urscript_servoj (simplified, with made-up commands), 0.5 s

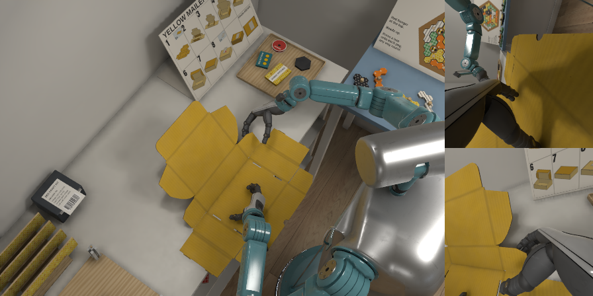R joints 40 39 -38 89 76 -56 56, 528 -138 855, -22 84 -50, 88 -6 -48, 73, tips 15 3 125, 21 90 126, 4 90 126. L joints 33 42 -60 121 27 -44 -32, 436 76 815, 62 -1 -78, -2 100 -2, 96, tips 15 9 123, 21 -106 124, 4 -106 126. Torso joints 289. Base. Camera 154 632 2365, 26 -39 -88, -82 -57 1
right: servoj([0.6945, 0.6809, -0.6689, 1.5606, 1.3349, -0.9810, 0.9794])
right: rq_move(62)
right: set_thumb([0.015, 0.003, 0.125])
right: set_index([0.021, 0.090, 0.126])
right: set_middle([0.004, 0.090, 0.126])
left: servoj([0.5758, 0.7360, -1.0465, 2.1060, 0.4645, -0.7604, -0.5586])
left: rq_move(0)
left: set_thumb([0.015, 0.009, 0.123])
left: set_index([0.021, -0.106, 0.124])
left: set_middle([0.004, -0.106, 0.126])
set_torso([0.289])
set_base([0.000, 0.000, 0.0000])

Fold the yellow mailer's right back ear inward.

right: servoj([0.7010, 0.6820, -0.6729, 1.5548, 1.3342, -0.9900, 0.9696])
right: rq_move(61)
right: set_index([0.021, 0.091, 0.126])
left: servoj([0.5741, 0.7327, -1.0494, 2.0942, 0.4581, -0.7691, -0.5588])
left: rq_move(31)
left: set_thumb([0.019, 0.007, 0.124])
left: set_index([0.022, -0.092, 0.128])
